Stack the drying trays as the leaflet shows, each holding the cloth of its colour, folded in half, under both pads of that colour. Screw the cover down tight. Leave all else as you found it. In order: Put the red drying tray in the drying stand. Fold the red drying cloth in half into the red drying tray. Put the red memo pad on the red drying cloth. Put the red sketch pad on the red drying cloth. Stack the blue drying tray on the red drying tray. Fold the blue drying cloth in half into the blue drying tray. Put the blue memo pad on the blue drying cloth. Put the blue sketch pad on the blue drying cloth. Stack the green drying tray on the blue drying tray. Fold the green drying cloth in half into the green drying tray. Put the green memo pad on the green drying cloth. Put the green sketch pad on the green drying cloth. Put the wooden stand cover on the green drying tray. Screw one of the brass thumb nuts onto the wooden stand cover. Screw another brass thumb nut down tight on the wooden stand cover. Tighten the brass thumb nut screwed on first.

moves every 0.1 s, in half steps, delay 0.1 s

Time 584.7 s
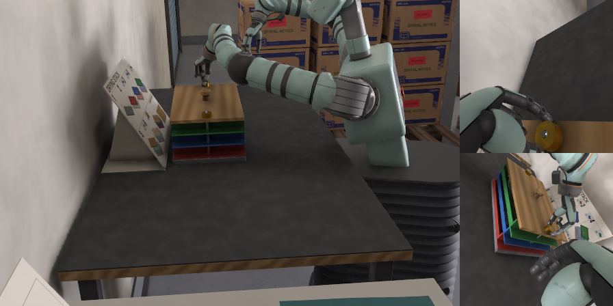C523 R519598734499600500434500425045t513511605i517568605m503568605e603569746 L473614684500600500576500435006t497472604i528446606m506463559e508581596

L502498496t508508500i491494499
Lt515508500i486494500
Lt515506500i486496500
Lt510499499i492502499
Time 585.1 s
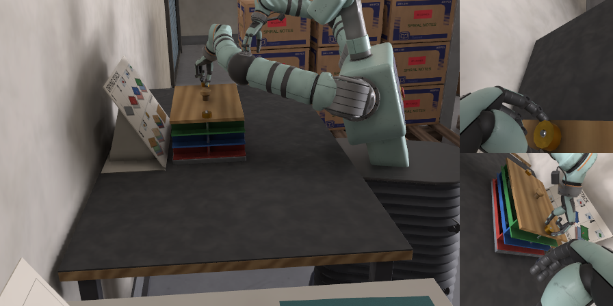C523 R519598734499600500434500425045t513511605i517568605m503568605e603569746 L473614684500600500576500435017t508481604i518439606m506463559e508581596

Lt504491498i498510498
Lt501485497i501516497
Lt497485497i502516497
hold
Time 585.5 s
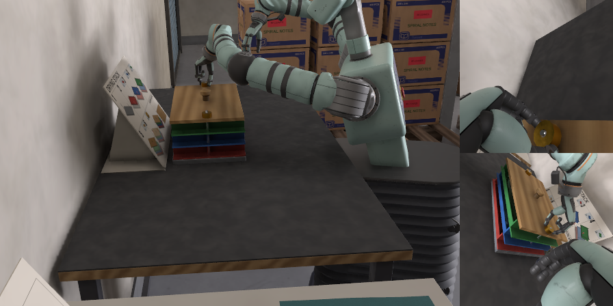C523 R519598734499600500434500425045t513511605i517568605m503568605e603569746 L473614684500600500576500435013t513478604i512443605m506463559e508581596

Li503515496
Lt499486496i504515495
Lt498485496i504515495
Lt498484496i504516495
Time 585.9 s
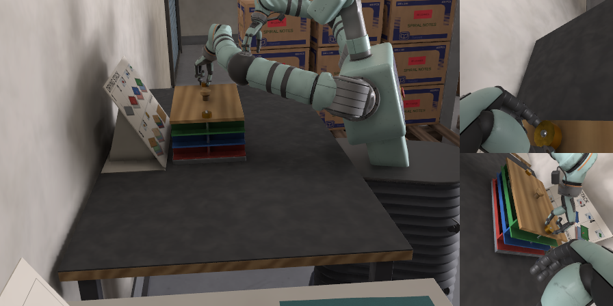C523 R519598734499600500434500425045t513511605i517568605m503568605e603569746 L473614684500600500576500435011t509477604i515443605m506463559e508581596

Lt499484497i503516495
L505496497t501484497i502517495
Lt503484498i500517495
Lt496500501i503505500
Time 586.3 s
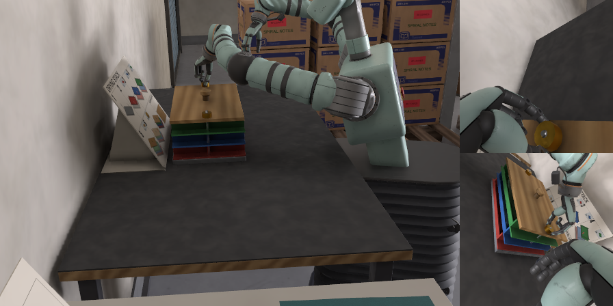C523 R519598734499600500434500425045t513511605i517568605m503568605e603569746 L473614684500600500576500435005t502471603i524445605m506463559e508581596

Lt496503501i503502500
Lt495505500i503500499
Lt499505500i501499499
Lt505507500i494495500
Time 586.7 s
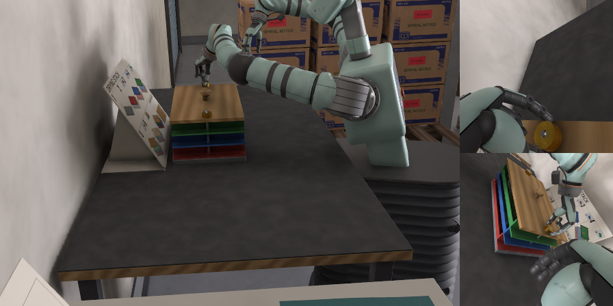C523 R519598734499600500434500425045t513511605i517568605m503568605e603569746 L473614684500600500576500435007t496474604i529446605m506463559e508581596

Lt513508500i488493500
Lt516507500i485495500
Lt512502500i489499500
Lt506494499i495507499
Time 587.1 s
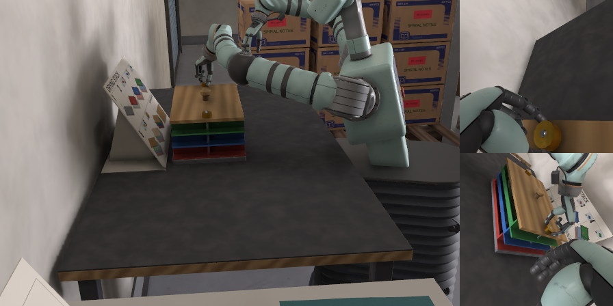C523 R519598734499600500434500425045t513511605i517568605m503568605e603569746 L473614684500600500576500435018t511481604i515439605m506463559e508581596

Lt502487497i500514497
Lt501484496i502516496
Lt498486496
Lt497486496i503515496
